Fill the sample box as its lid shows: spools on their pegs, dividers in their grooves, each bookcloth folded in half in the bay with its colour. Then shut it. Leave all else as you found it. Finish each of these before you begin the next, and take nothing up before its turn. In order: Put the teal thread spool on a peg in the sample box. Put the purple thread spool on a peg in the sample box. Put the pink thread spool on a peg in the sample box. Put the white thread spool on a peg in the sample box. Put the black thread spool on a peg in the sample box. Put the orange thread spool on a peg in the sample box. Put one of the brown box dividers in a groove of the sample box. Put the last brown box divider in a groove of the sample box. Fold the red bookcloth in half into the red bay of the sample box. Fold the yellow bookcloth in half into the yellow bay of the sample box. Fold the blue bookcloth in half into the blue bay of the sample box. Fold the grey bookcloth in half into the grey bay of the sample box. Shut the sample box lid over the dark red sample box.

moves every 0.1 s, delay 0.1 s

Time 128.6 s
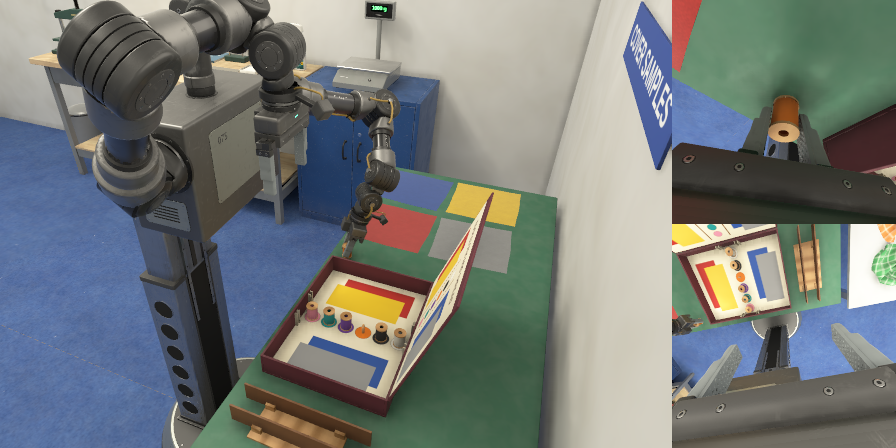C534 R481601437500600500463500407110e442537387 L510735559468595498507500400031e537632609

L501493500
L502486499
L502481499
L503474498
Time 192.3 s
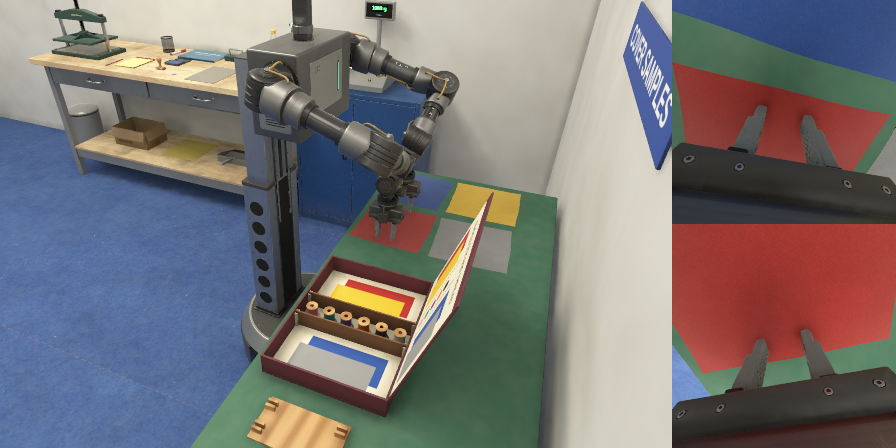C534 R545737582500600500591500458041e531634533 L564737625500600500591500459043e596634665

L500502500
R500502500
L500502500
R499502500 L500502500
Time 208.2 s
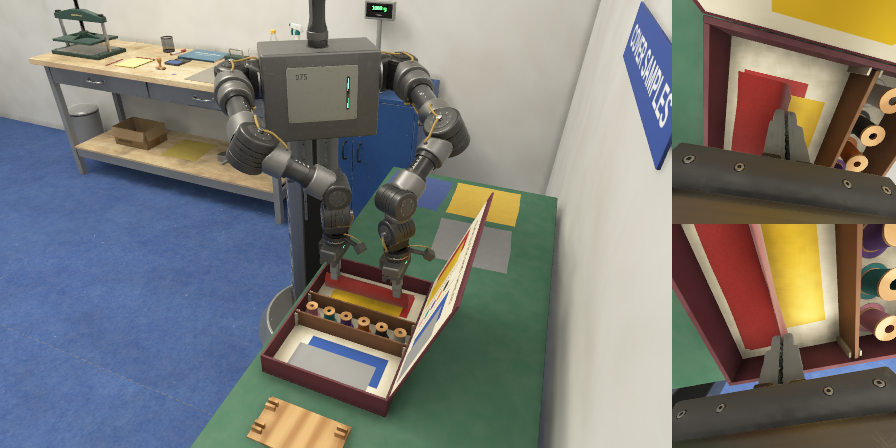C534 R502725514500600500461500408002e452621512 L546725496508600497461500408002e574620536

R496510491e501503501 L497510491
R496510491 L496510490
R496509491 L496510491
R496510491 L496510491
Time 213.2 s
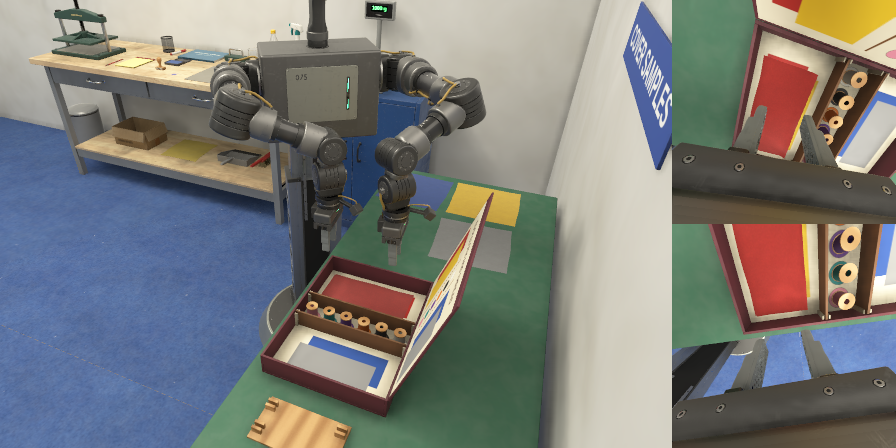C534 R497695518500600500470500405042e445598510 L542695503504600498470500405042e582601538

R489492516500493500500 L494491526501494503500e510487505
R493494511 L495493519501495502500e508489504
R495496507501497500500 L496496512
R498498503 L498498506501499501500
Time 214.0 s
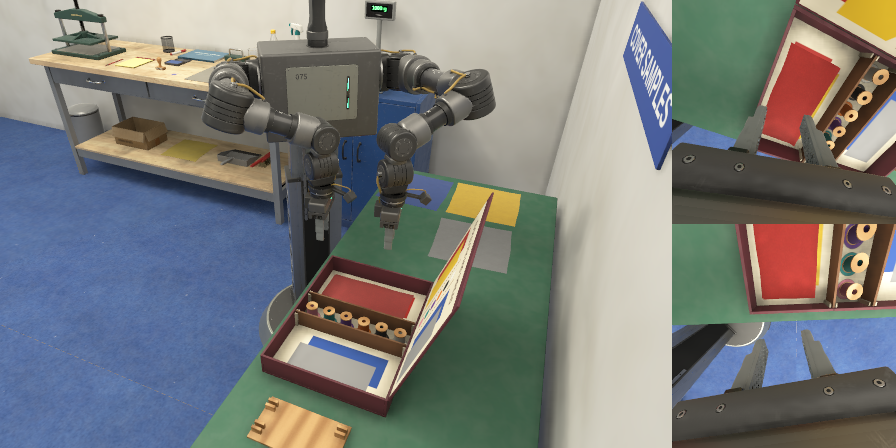C534 R493692524500600500479500402042e441594510 L539692513500600500478500403042e587597540

B500500502
B500500507
B500500514
B500500522
B500500530
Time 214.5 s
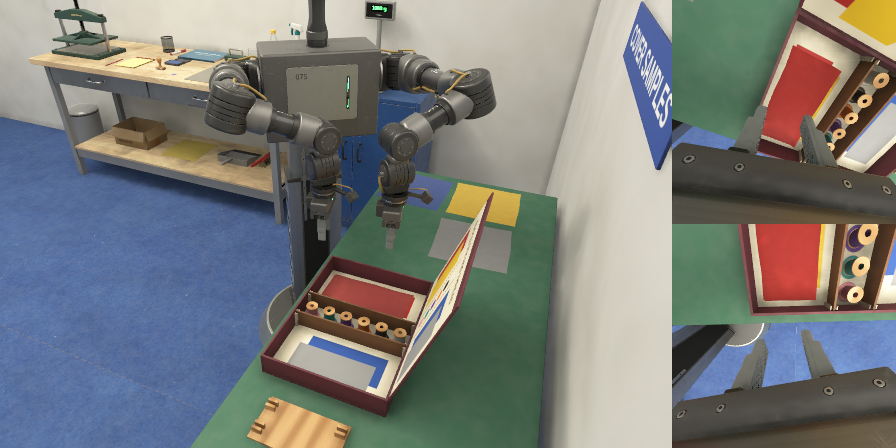C534 R495692524500600500481500402042e443594509 L541692514500600501479501402042e589597542

L502500501 B500500537
R501499501 B500500544
B500500550
L501499501500499500500 B500500555
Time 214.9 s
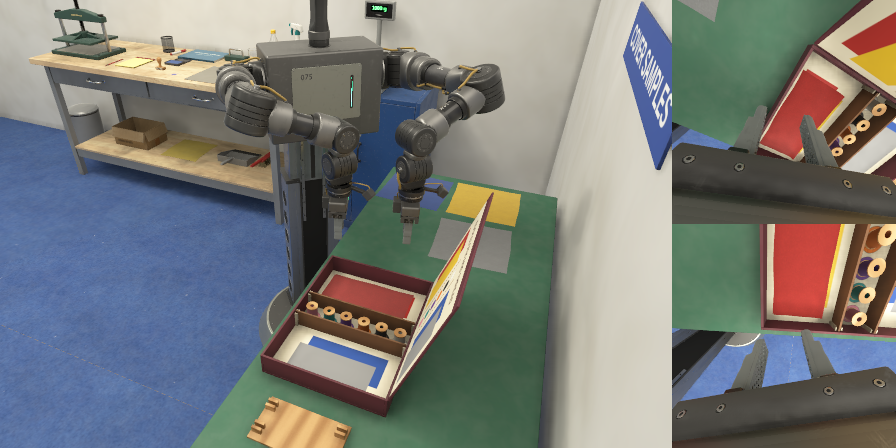C534 R507692525500600500491500400042e457594505 L554692521500600501490501400042e598597554

B500500561
B500500566
R501500501 B500500571
B500500574
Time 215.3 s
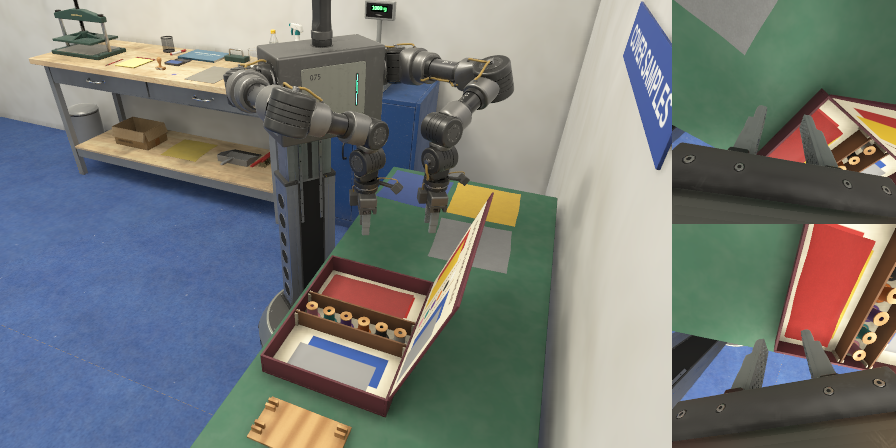C534 R526692531500600500509500400042e480594502 L573692535500600501509501400042e611596576

B500500578
B500500581
B500500583
L500500501 B500500583
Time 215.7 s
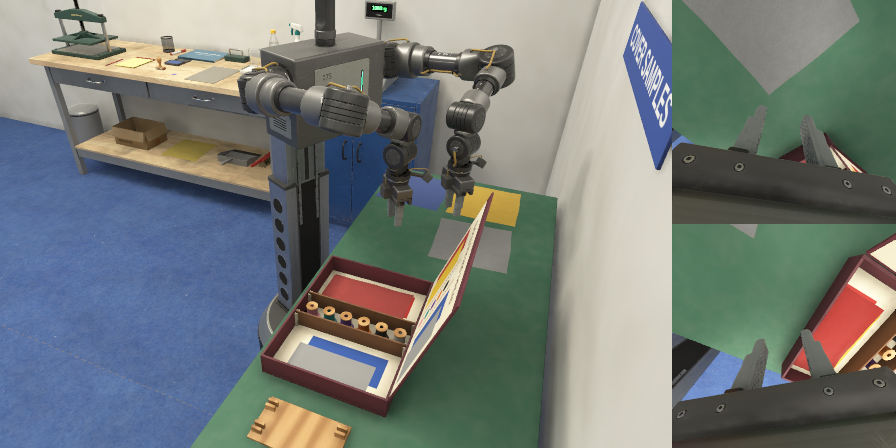C534 R549692543500600500532500405042e511594504 L593692558500600501532501405042e621596606

B500500585
B500500583
B500500583
B500500582
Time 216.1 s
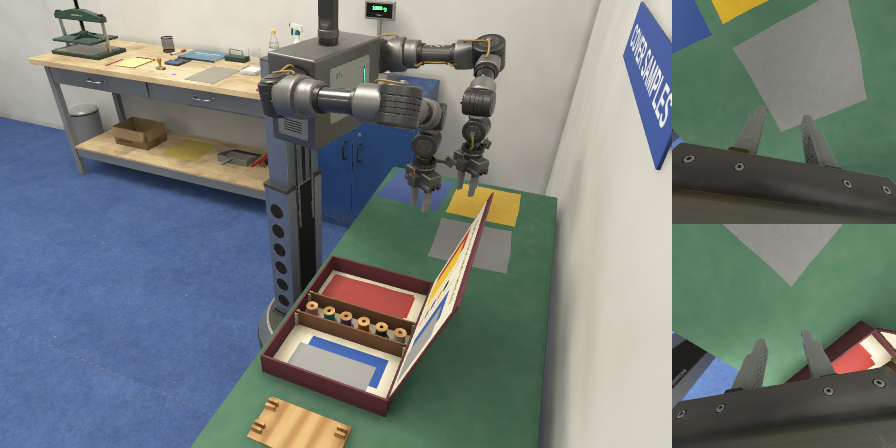C534 R569692562500600500555500416042e542594515 L609692588499600500555501416042e623597641

B500500580
B500500577
B500500572
B500500568
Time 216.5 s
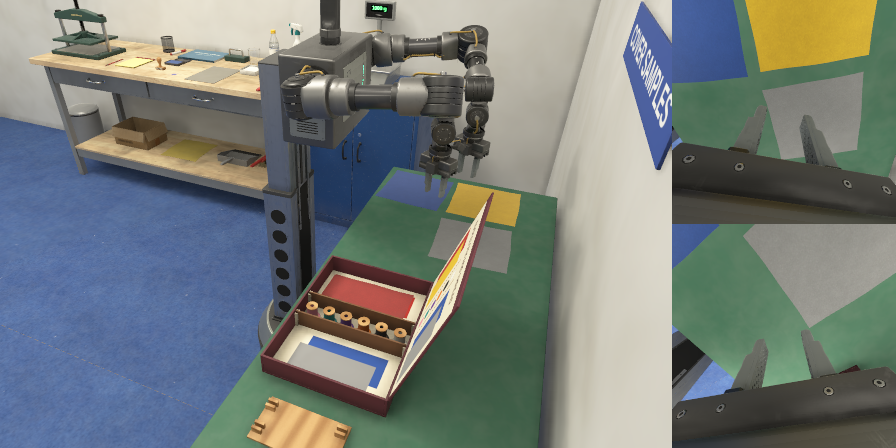C534 R583692584500600500573500432042e569594532 L616692619499600500573501432042e617597674

B500500565
B500500559
L500500499 B500500552
R500500499 B500500547
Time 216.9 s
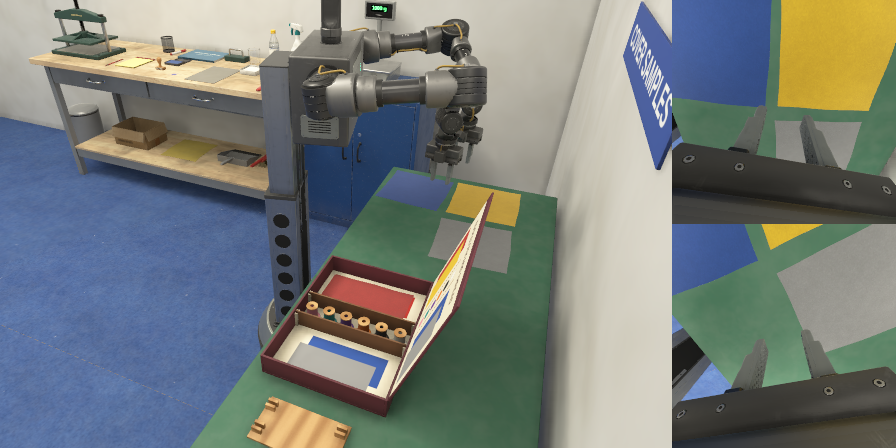C534 R591692604500600500585500448042e587594550 L616692644499600500585501447042e606597699

B500500540
B500500533
B500500527
R499500499 L500499499 B500500519
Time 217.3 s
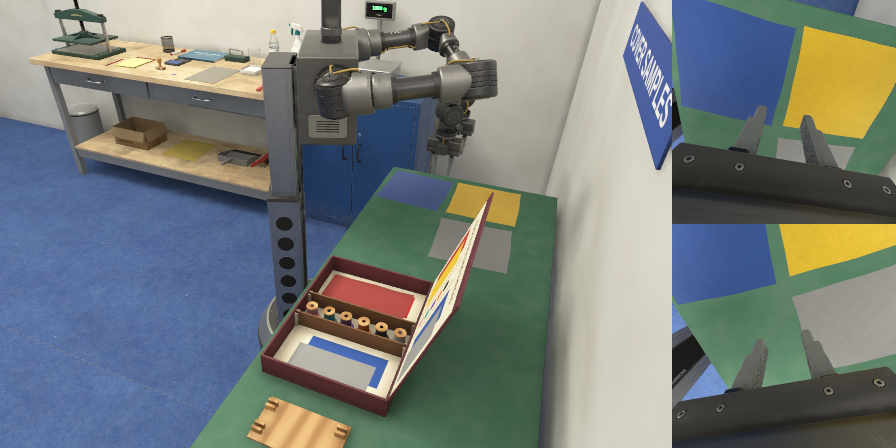C534 R594692617500600500591500459042e596594563 L613692660499600500591501459042e597597713

B500500512
R500500498 L500500498500501500500 B502500504
B511500500
B525500499
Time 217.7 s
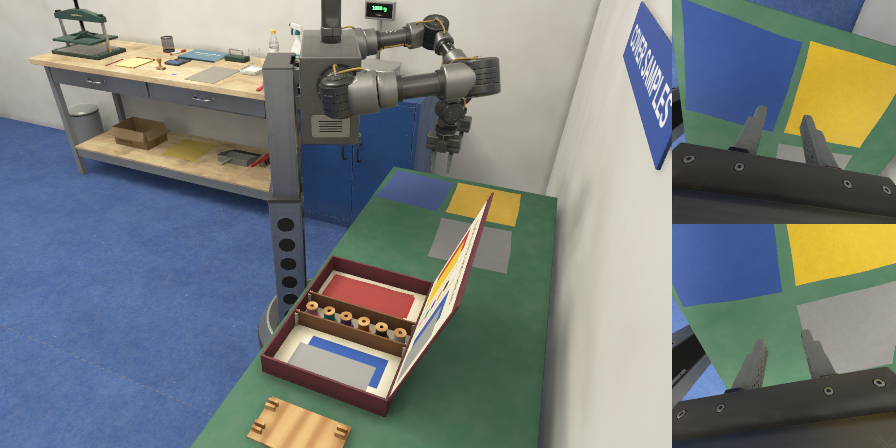C534 R594692622500600500593500463042e599595568 L612692665499600500592500462042e594597717

B536500499
B539500500
R504502501 B531500500
B516500500
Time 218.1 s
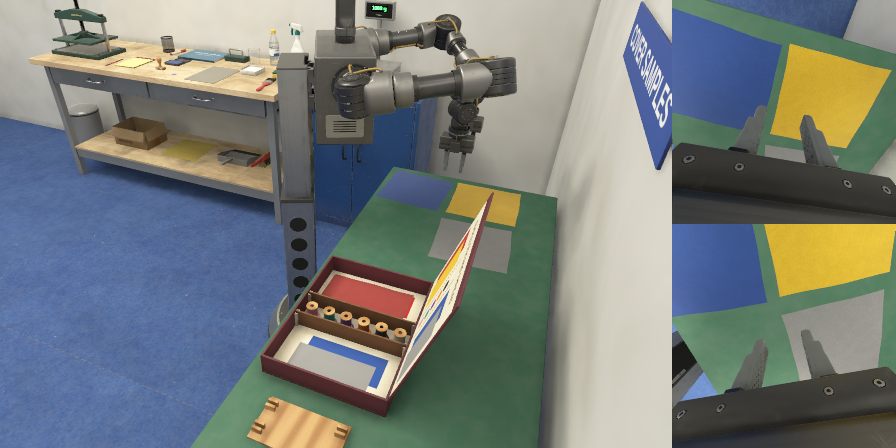C534 R608692621500600500593500462042e612595568 L626692665499600500592501461042e607597717

hold
hold
hold
hold
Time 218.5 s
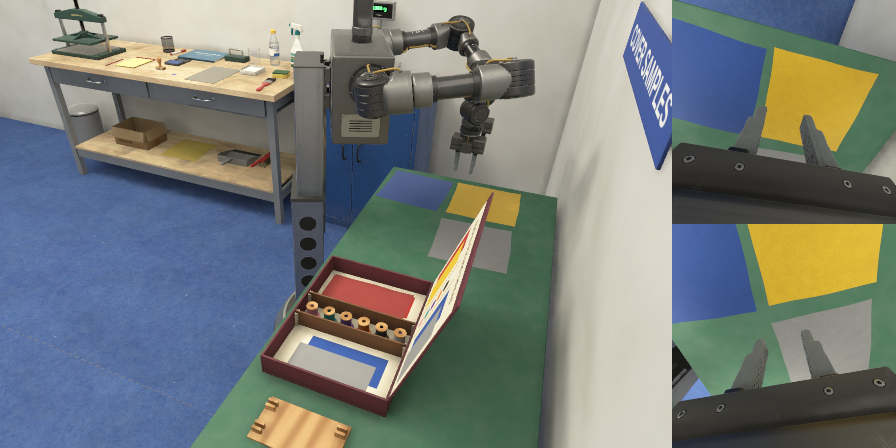C534 R613692622499600500593501462042e617594568 L632692665499600500592501461042e611596718

hold
hold
hold
hold
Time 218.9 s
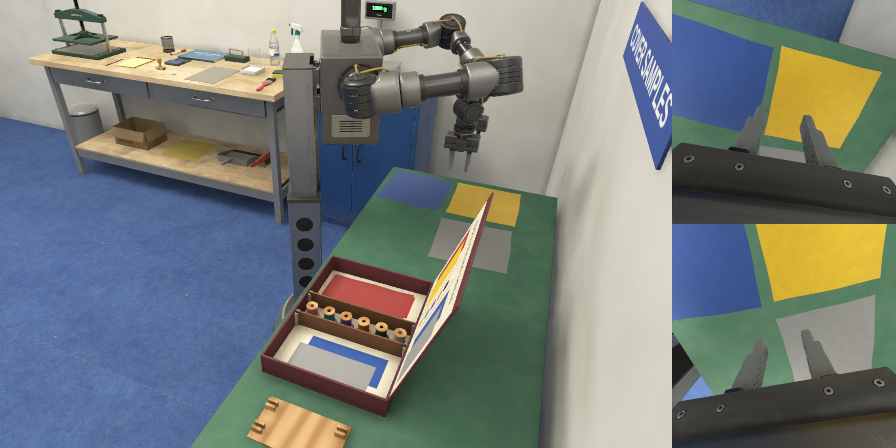C534 R611692622500600500593500462042e616594568 L629691665500600500592500461042e611597717

hold
hold
R501503500 L501503500
R509510500 L509510500
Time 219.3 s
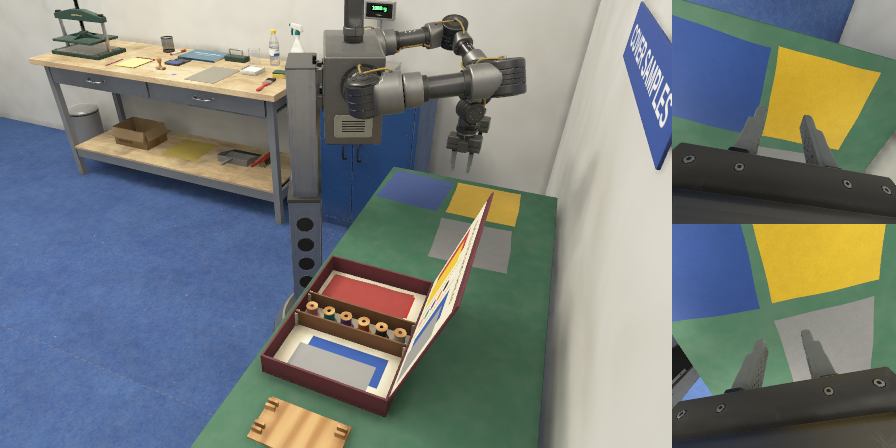C534 R611692622500600500593500462042e617594568 L629691665500600500592500461042e611597717

R515518500 L515518500
R517522499 L517523500
R520527499 L519528500
R523532499 L523531499
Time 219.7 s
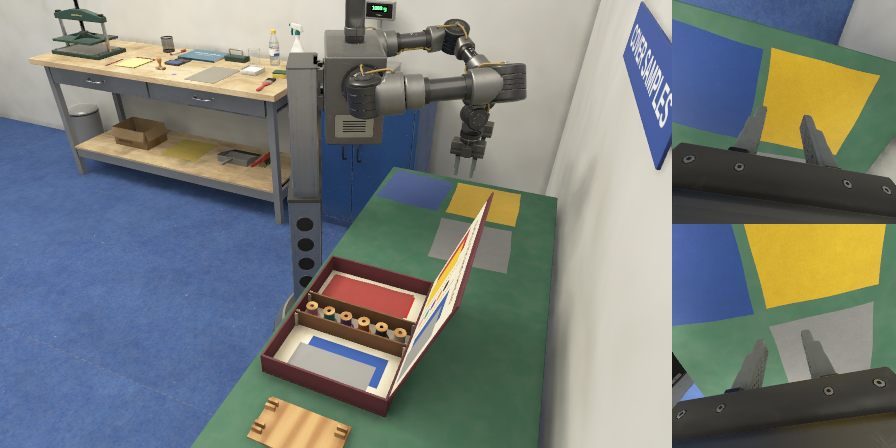C534 R616698622500600500593500462042e617599568 L634698666499600500592501461042e612601715

R526535500 L526534500500499499500
R527535499 L527535500
R526534500e499523509 L526535500
R525533499e499521513 L524534500
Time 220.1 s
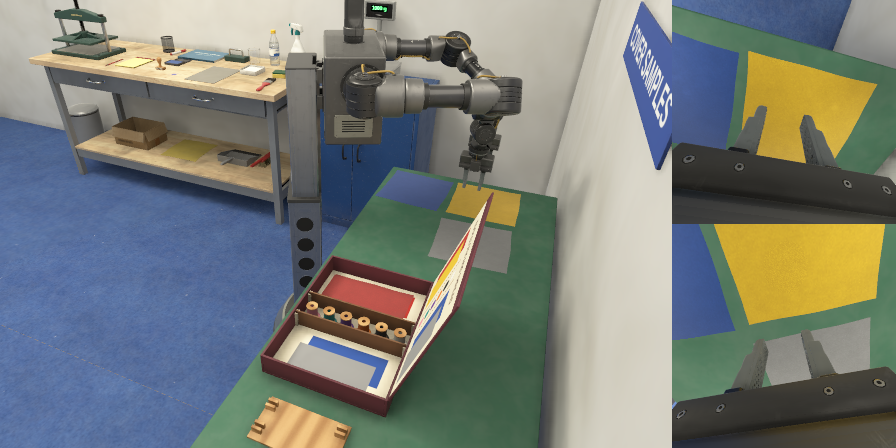C534 R626711622499600500593501462042e617609570 L644711665499600500593501462042e613611709

R521531500 L521531500
R517528500 L517528499
R511525500 L512525500
R507521500 L507521499500500499500
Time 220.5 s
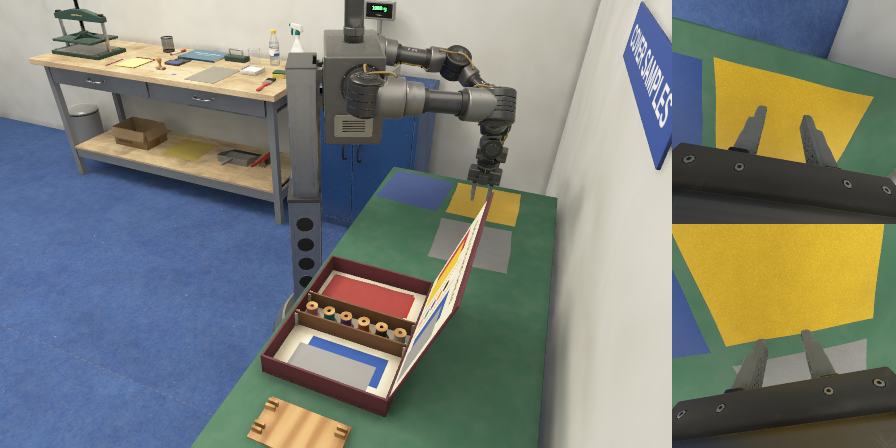C534 R635724621500600500593500462042e617618575 L652724665499600500593501462042e613622699

R503518500 L503518500
R500516500 L500517500
R499515500 L499515500
R500513500 L500513500
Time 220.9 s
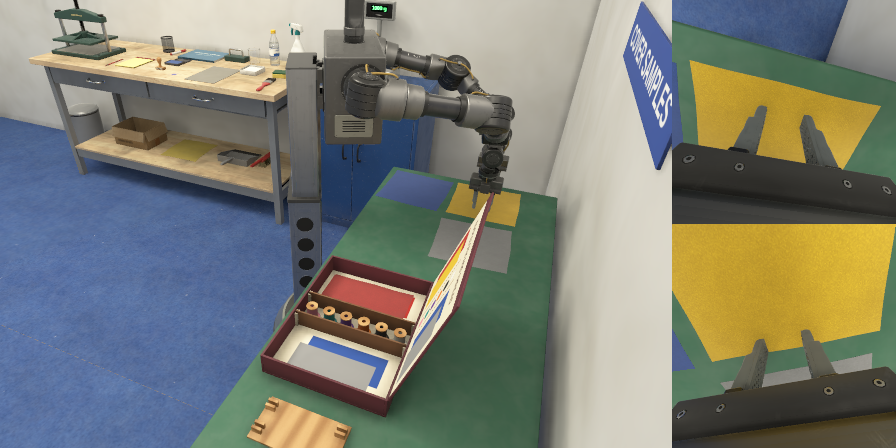C534 R636732621500600500593500463042e615624577 L654732665500600500593500462042e611628695

R500509500 L500509500
R500506500 L500506500
hold
hold
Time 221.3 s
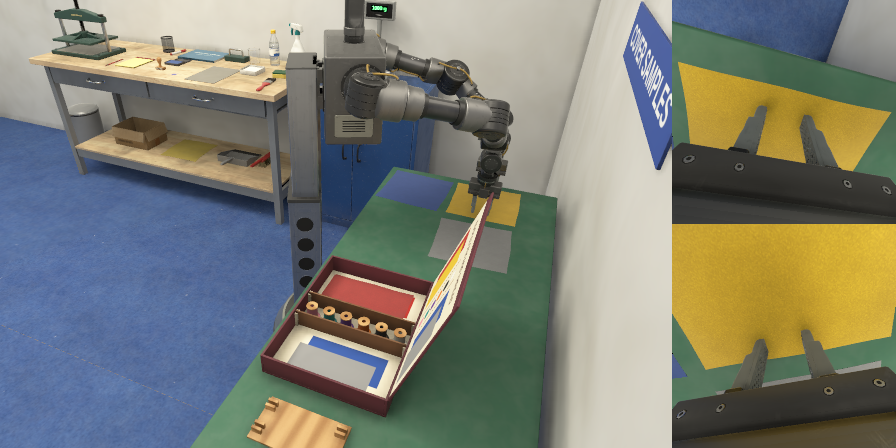C534 R636736621500600500593500462042e615628579 L654736665500600500593500462042e611632693

hold
R500500500
R500501500 L500501500
hold
R500502500 L500502500
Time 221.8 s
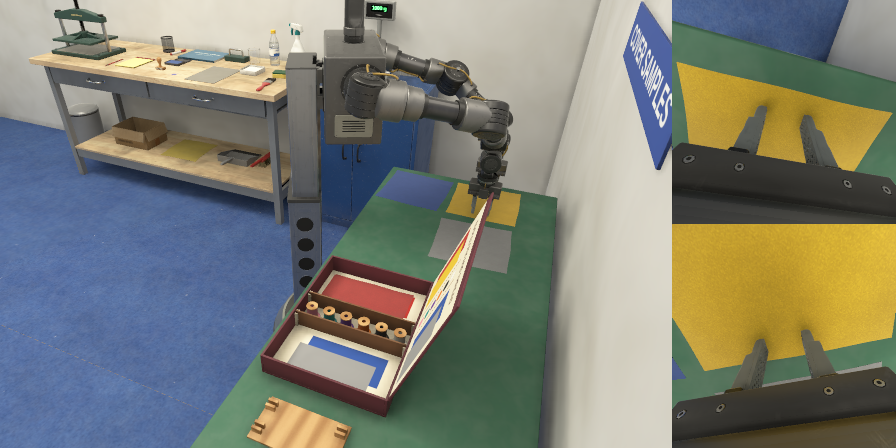C534 R636736621500600500593500462042e615628579 L654736665500600500593500462042e610632693

R500502500 L500502500
R499502500 L500502500
R499502500 L500502500
R500502500 L500502500
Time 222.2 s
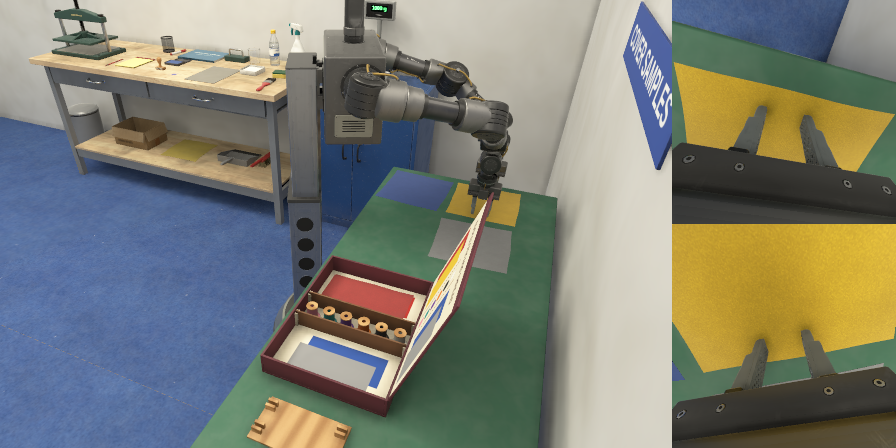C534 R636737621500600500593500463042e614629579 L654737665500600500593500462042e610633692

R500502500500500500460 L500502500500500500460
R500501500500500500460 L500501500500500500460
R500501500500500500460 L500501500500500500460
R500500500500500500470
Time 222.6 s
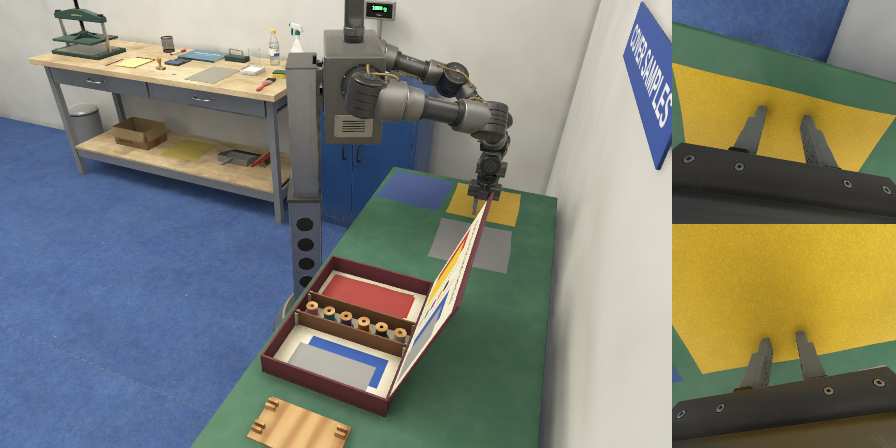C534 R636738621500600500593500463022e614629579 L654738665500600500593500462036e610633692

L500501500500500500490
L500501500500500500493
R500501500 L499502500500500500491
R500502500 L499502500500500500491
R500503500 L499502500500500500491
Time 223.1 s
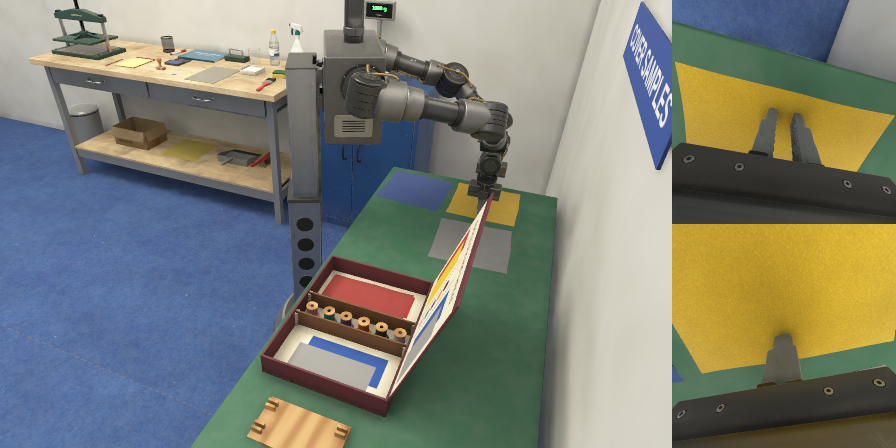C534 R636738621500600500593500463000e614629579 L654738665500600500593500462018e610633692

hold
R500502500
L501502500500500500495
L501502500500500500495
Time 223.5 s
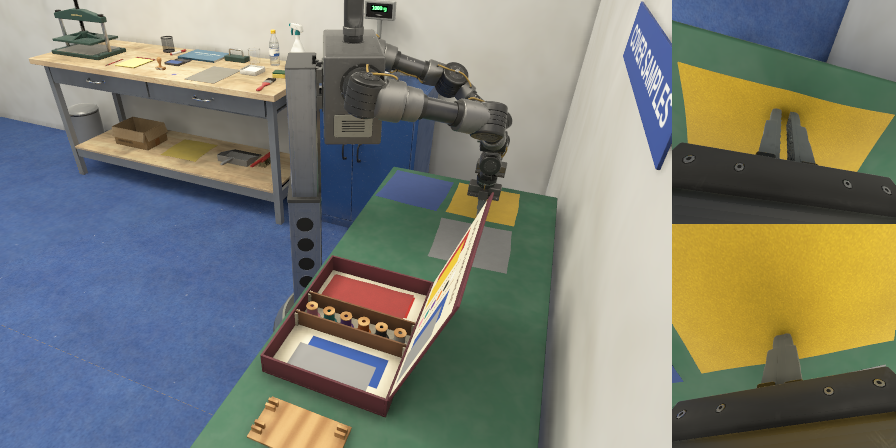C534 R636738621500600500593500462000e614629579 L654738665500600500593500462003e610633692

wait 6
L501503500
hold
R500503500 L501502500
hold
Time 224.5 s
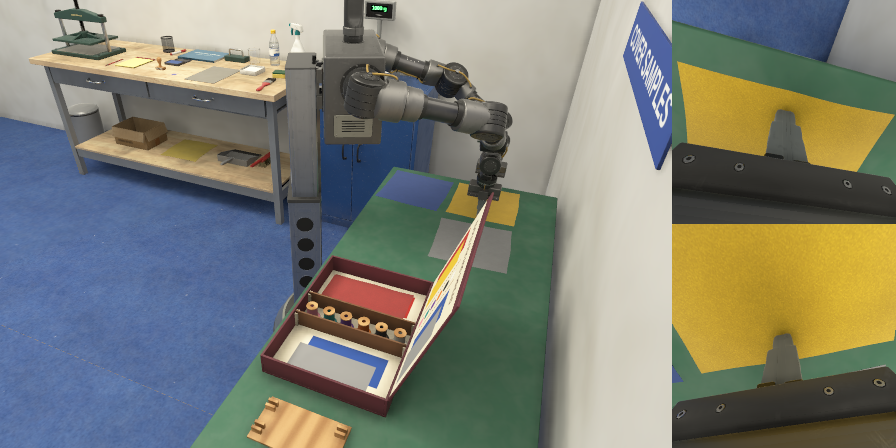C534 R636738621500600500593500462000e614630579 L654738665500600500593500462000e610634691

hold
R500502500
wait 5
R500503500
hold
R500502500
L501503500
hold
hold
R500503500 L500502500
hold
hold
R500502500
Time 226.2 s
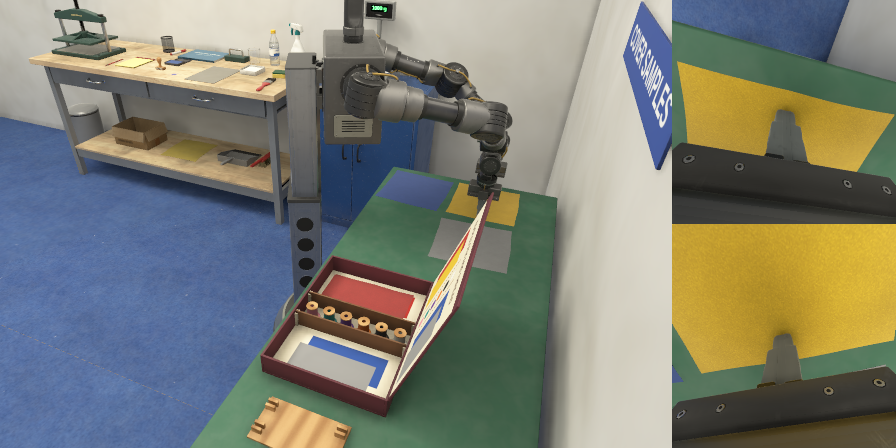C534 R636738621500600500593500462000e614630579 L654738665500600500593500462000e610633692

L501503500
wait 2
L501502500
R500503500
hold
R500502500
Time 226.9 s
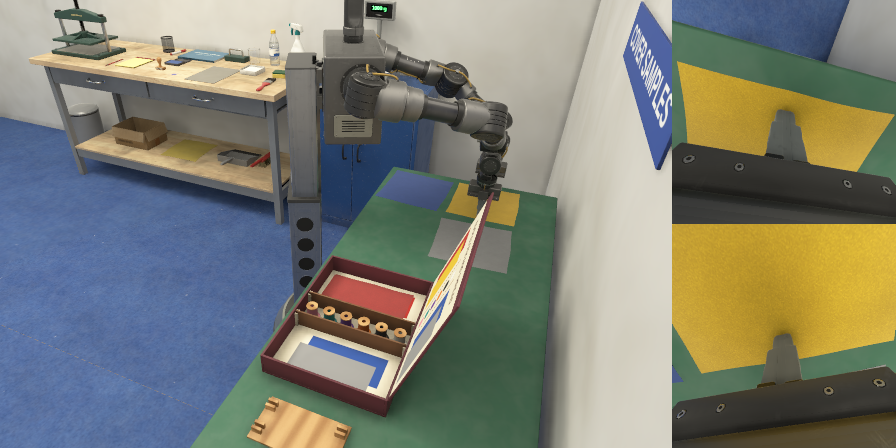C534 R636738621500600500593500462000e614630579 L654738665500600500593500462000e610634691

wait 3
R500503500
hold
L500503500
R500502500
hold
hold
R501500499 L502501500
R502498499500501500520 L503499500500500500520
R503497499 L504498500
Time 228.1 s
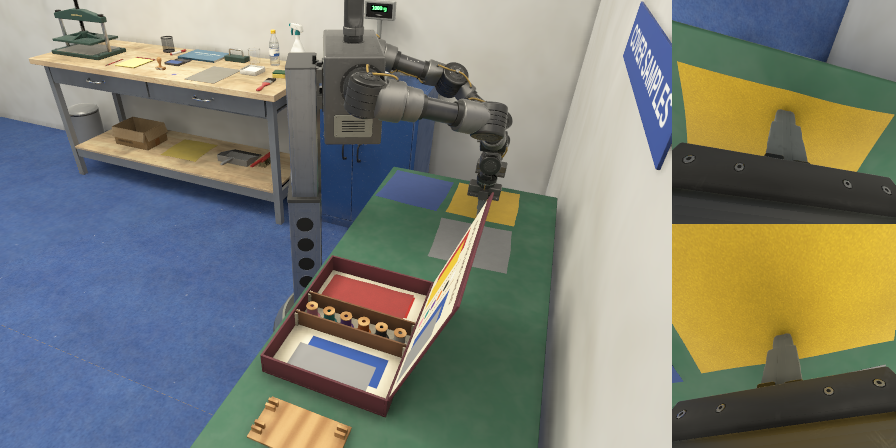C534 R636738621500600500593500463000e614630579 L654738665500600500593500462000e610634691

R503497500500500500540 L503497500500500500540
R501499500500500500529 L501498500500500500529
hold
hold
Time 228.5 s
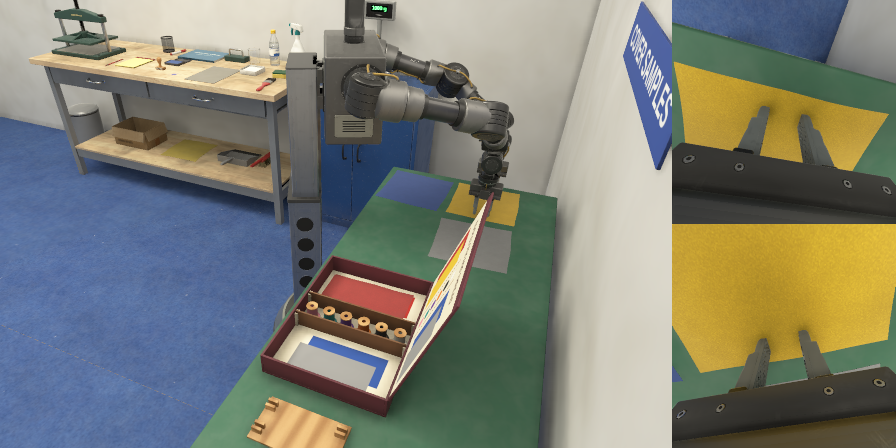C534 R638737621500600500592500462043e614629579 L655737665500600500593500462043e610633691

hold
L500501500
R500501500
R500502500 L499502500
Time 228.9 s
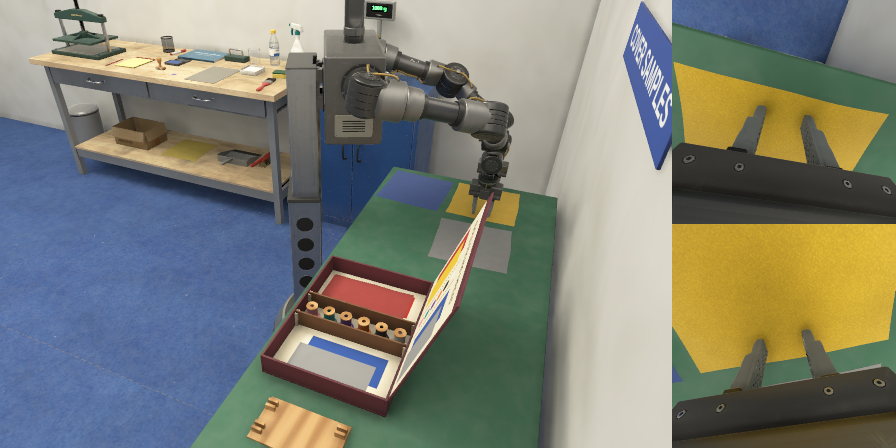C534 R637737621500600500592500462044e614629579 L655737665500600500593500462044e610633690

hold
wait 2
L500500500
R499501500 L500501500
R499502500 L500503500
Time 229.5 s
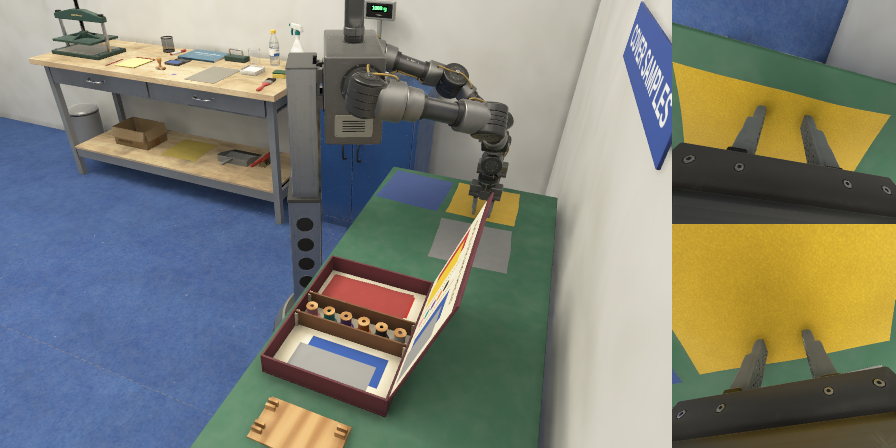C534 R637738621500600500592500462044e614629579 L655738665500600500593500462044e610634690

R500503500 L500504500
R500504500
hold
hold
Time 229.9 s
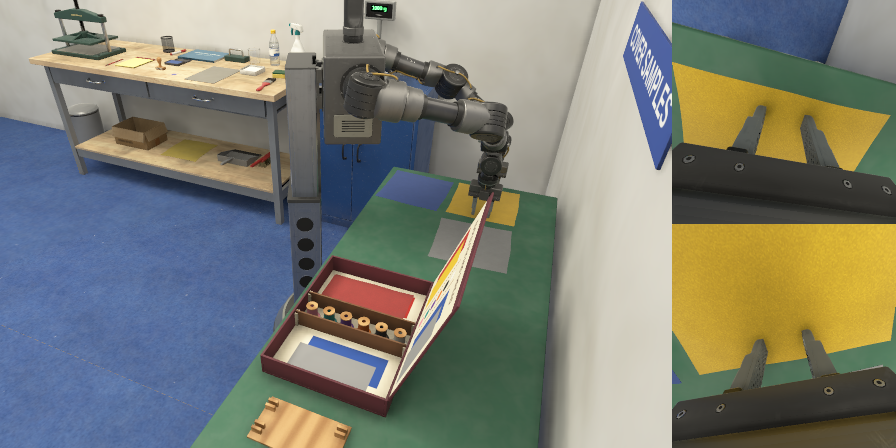C534 R637738621500600500592500462043e614630579 L655738665500600500593500462044e609634689

hold
R500503500
L500503500
hold
hold
L500504500
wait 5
L500503500
R500503500500500500490 L500503500500500500490
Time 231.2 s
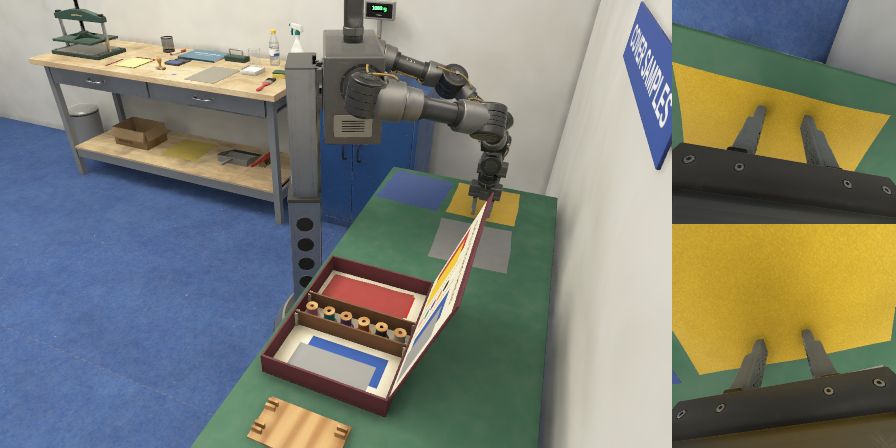C534 R637738621500600500592500462043e614630579 L655738665500600500593500462044e609634689

R500503500500500500490 L500504500500500500490
R500503500500500500490 L500504500500500500490
R501503499500500500490 L500503500500500500490
R501503499500500500490 L500503500500500500490
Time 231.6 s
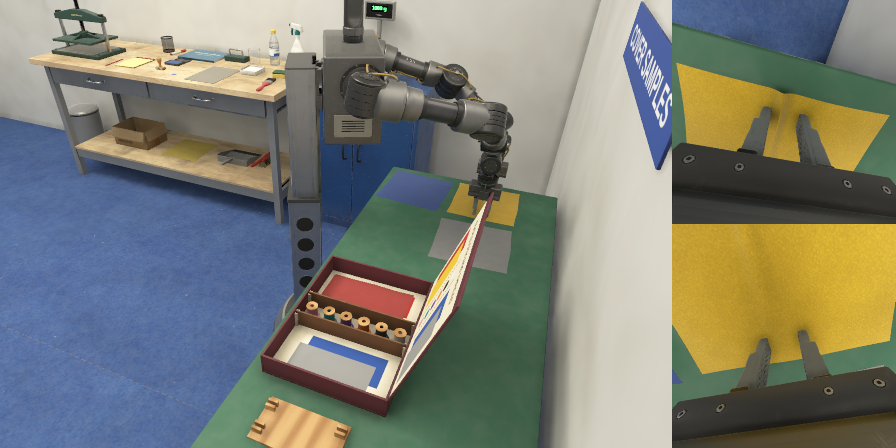C534 R637738621500600500592500462034e614630579 L655738665500600500593500462027e609634689

R501504499500500500490 L500504500500500500490
R501503499500500500490 L500504500500500500490
R501503499500500500490 L500504500500500500492
R501503499500500500492 L500503500500500500493
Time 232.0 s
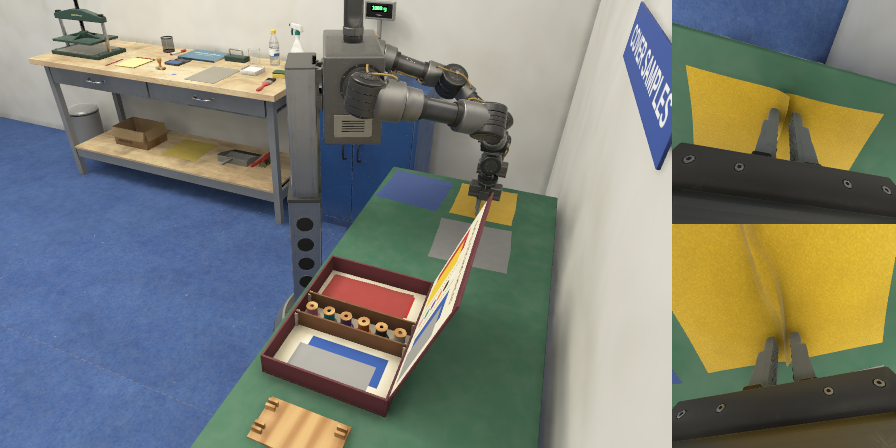C534 R637738621500600500592500462011e614630579 L655738665500600500593500462010e610634690

R500504500500500500495 L501504500500500500495
hold
L502503499
R500503500500500501500
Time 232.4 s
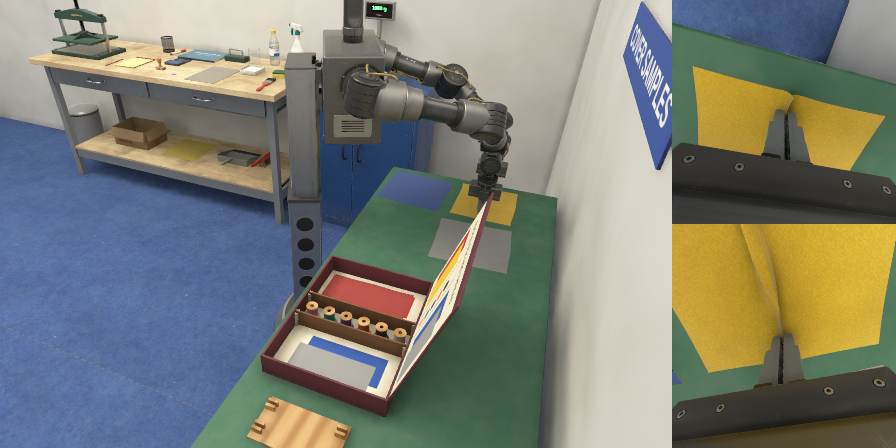C534 R637738621501600500592499462002e614630579 L655738665500600500593500462003e609634690

hold
R500504500
hold
hold
R500503500 L501504499
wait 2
L501503499
R500504500
hold
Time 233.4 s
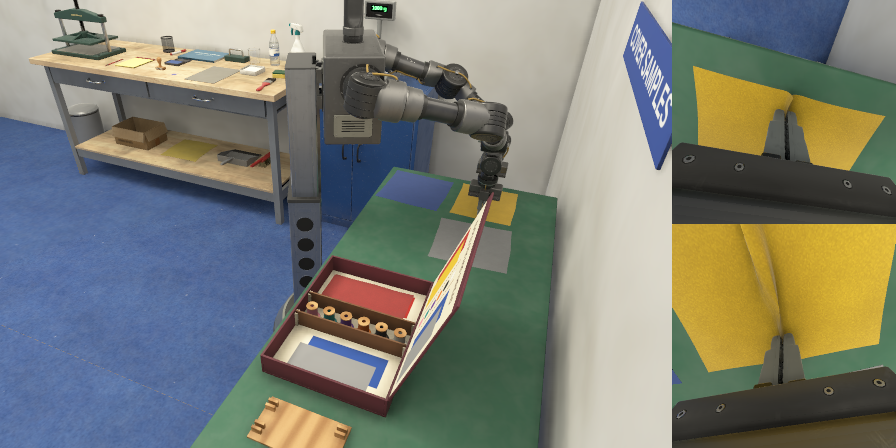C534 R637738621500600500592500462002e614630579 L655738665500600500593500462002e610634690

hold
R500503500
L501504499
hold
hold
L501503499
R500504500
hold
hold
R500503500 L501504499
hold
hold
hold
R500504500 L501503499
hold
hold
R500503500
L501504499
hold
hold
R500504500 L501503499
hold
hold
R500503500 L501504499
hold
hold
L501503499
R500504500
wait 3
R500502500 L501502499
R500499500 L501499499
R500495500 L501495499
R501489499 L501489500
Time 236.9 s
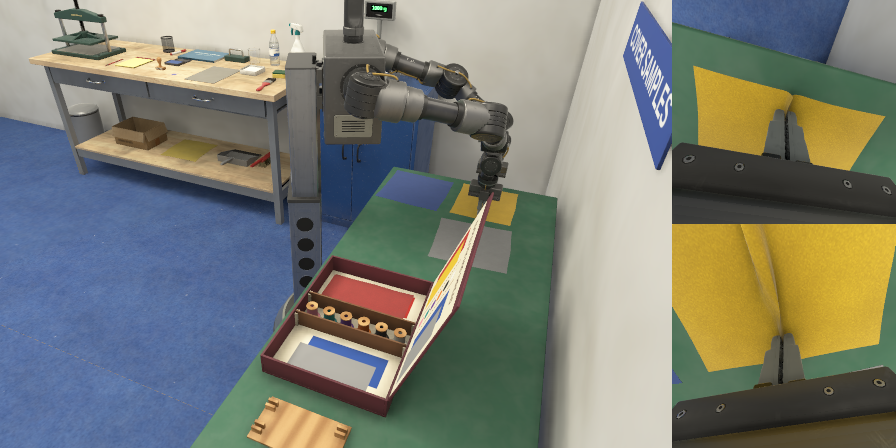C534 R637738621500600500592500462002e614630579 L655738665500600500593500462002e610634690

R500483499 L500483500
R500480500 L499480500
R500478501 L499479500
R500479500500499500500 L500479500
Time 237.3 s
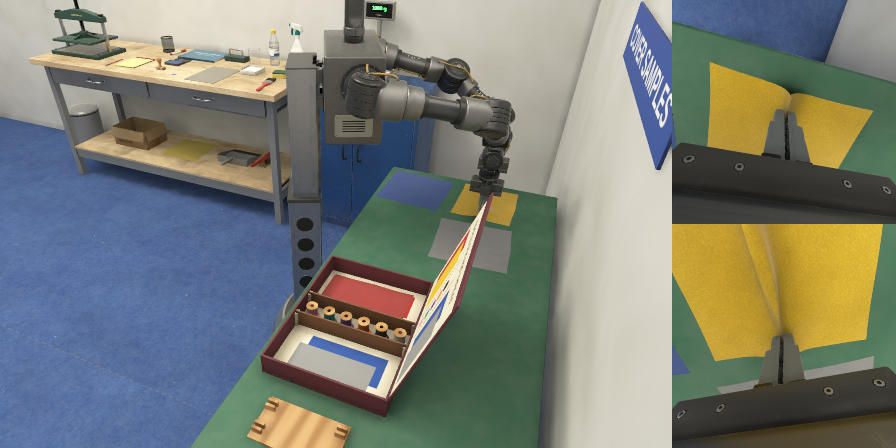C534 R637732621500600500592500462002e615626577 L655732665500600500593500462002e611629693

R500478500 L500478499
R500478500 L500478500
R500478500 L500478500499500500500
R499479500 L499479501
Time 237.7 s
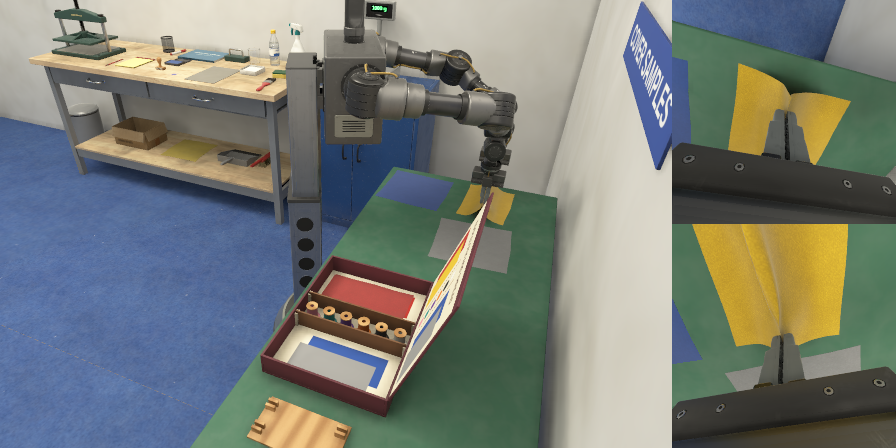C534 R638723621500600500593500462002e616619574 L655723665500600500593500462002e613623697

R499479501e502483498 L499480500
R500480500e502483499 L500480500
R500480500 L500480500
R499481499 L500480500
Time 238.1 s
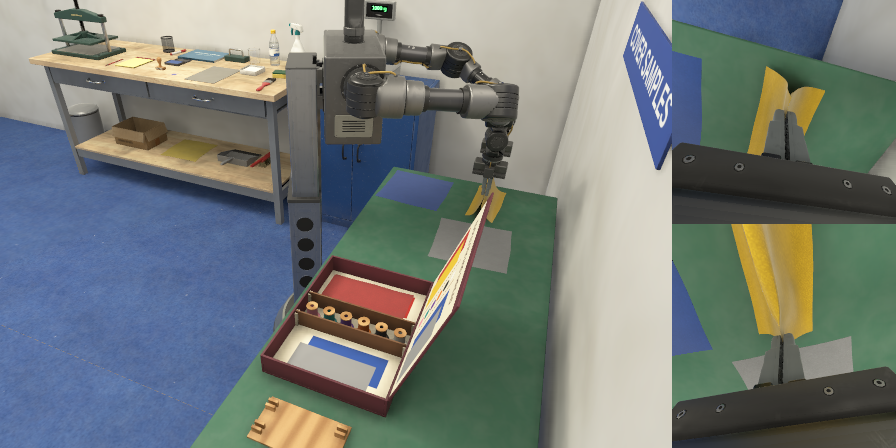C534 R637715621500600500593500463002e617613573 L655715665500600499593499462002e613617701

R498481500 L497481500
R495481500 L495481500
R491481500 L491482500
R487482501 L488482500
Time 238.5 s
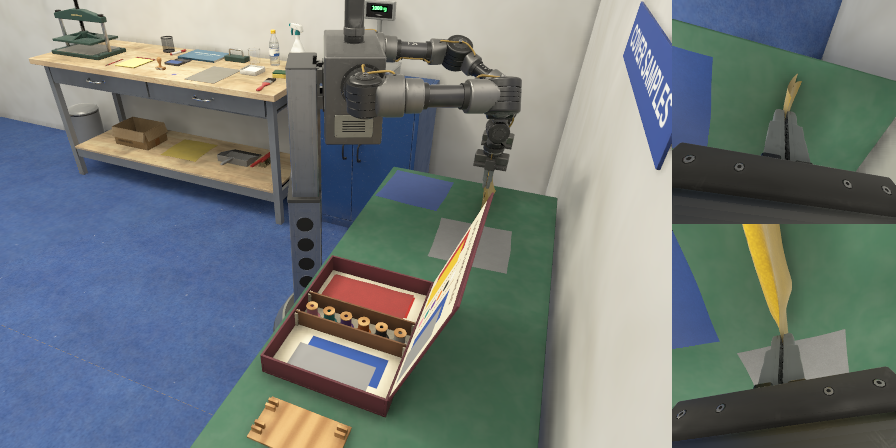C534 R637707621500600500593500462002e617607571 L654707665500600499593499462002e614611703

R483483500 L483483500
R480484500 L480483501e499484514
R478484500 L478484500
R478484501 L478485500
